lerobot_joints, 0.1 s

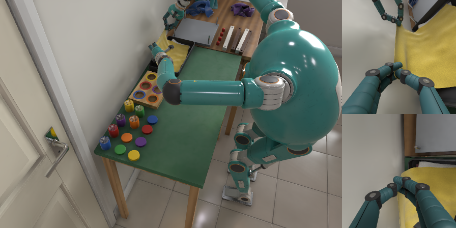R joints 112 79 -86 93 82 -60 -137, 655 -315 124, 46 1 -89, -89 -1 -46, 0, tips 0 -1 144, 12 -4 144, -12 2 147. L joints 106 43 -91 88 2 -13 116, 653 -112 111, 55 -77 -33, -52 0 -86, 0, tips 0 -2 141, 12 -1 145, -12 -3 146. Torso joints 389. Base. Camera 181 1010 1009, 21 -62 -76, -94 -33 1
{"right_j1.pos": 111.9, "right_j2.pos": 79.4, "right_j3.pos": -86.4, "right_j4.pos": 93.4, "right_j5.pos": 82.3, "right_j6.pos": -60.2, "right_j7.pos": -136.5, "right_grip.pos": 0, "right_thumb_x.pos": 0.0, "right_thumb_y.pos": -0.7, "right_thumb_z.pos": 144.3, "right_index_x.pos": 11.5, "right_index_y.pos": -3.8, "right_index_z.pos": 143.9, "right_middle_x.pos": -11.5, "right_middle_y.pos": 1.8, "right_middle_z.pos": 146.6, "left_j1.pos": 106.4, "left_j2.pos": 43.2, "left_j3.pos": -90.6, "left_j4.pos": 88.4, "left_j5.pos": 1.7, "left_j6.pos": -13.5, "left_j7.pos": 116.1, "left_grip.pos": 0, "left_thumb_x.pos": 0.0, "left_thumb_y.pos": -1.8, "left_thumb_z.pos": 140.6, "left_index_x.pos": 11.5, "left_index_y.pos": -1.0, "left_index_z.pos": 144.8, "left_middle_x.pos": -11.5, "left_middle_y.pos": -3.1, "left_middle_z.pos": 146.0, "t1.pos": 389.0, "forward.pos": 0.0, "left.pos": 0.0, "turn_left.pos": 0.0}

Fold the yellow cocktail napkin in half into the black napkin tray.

{"right_j1.pos": 111.2, "right_j2.pos": 80.4, "right_j3.pos": -86.7, "right_j4.pos": 95.9, "right_j5.pos": 80.0, "right_j6.pos": -59.4, "right_j7.pos": -133.9, "right_grip.pos": 0, "right_thumb_x.pos": 0.0, "right_thumb_y.pos": 27.9, "right_thumb_z.pos": 123.0, "right_index_x.pos": 11.5, "right_index_y.pos": -22.8, "right_index_z.pos": 131.1, "right_middle_x.pos": -11.5, "right_middle_y.pos": -24.2, "right_middle_z.pos": 130.5, "left_j1.pos": 105.5, "left_j2.pos": 43.6, "left_j3.pos": -90.0, "left_j4.pos": 89.7, "left_j5.pos": 1.0, "left_j6.pos": -14.8, "left_j7.pos": 115.7, "left_grip.pos": 0, "left_thumb_x.pos": 0.0, "left_thumb_y.pos": -23.2, "left_thumb_z.pos": 125.0, "left_index_x.pos": 11.5, "left_index_y.pos": 19.0, "left_index_z.pos": 132.6, "left_middle_x.pos": -11.5, "left_middle_y.pos": 19.3, "left_middle_z.pos": 132.3, "t1.pos": 389.0, "forward.pos": 0.1, "left.pos": 0.0, "turn_left.pos": 0.0}
